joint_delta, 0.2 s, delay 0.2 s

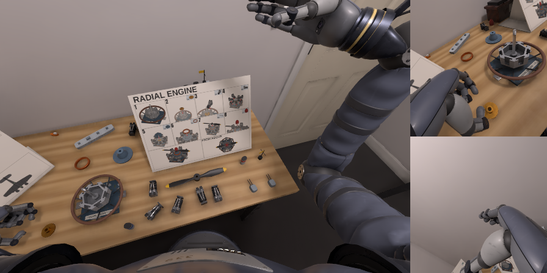R joints 42 13 9 127 76 -81 81, 454 -98 531, -11 99 5, 99 11 5, 96, tips 15 -12 123, 21 106 124, 4 106 125, -13 107 122, -28 104 102. L joints -34 23 67 103 83 -93 -40, 198 519 61, -2 -35 -94, -100 8 -1, 14, tips 17 -26 107, 17 -67 108, 6 -43 75, -10 -40 66, -21 -39 59. Torso joints 745. Base. Head 0 54. Camera 123 0 626, 58 0 -81, 0 -100 0

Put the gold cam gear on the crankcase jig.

L500497495494493506493501t500500499i500500500m500500499r500500500l500500500 E501500
